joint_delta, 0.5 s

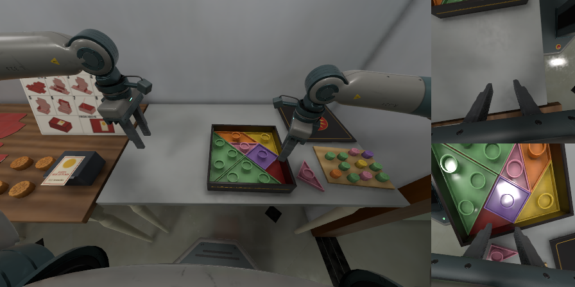R joints 99 50 -93 128 -84 89 11, 476 -223 868, 1 0 -100, 92 -39 0, 53. L joints 117 57 -104 130 -73 88 -18, 450 275 931, 0 0 -100, -100 -3 0, 49. Torso joints 567. Base. Camera 133 6 1289, 66 5 -75, 7 -100 0

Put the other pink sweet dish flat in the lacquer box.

R483657508559487520191500 L500499500499500500500500 B500500500
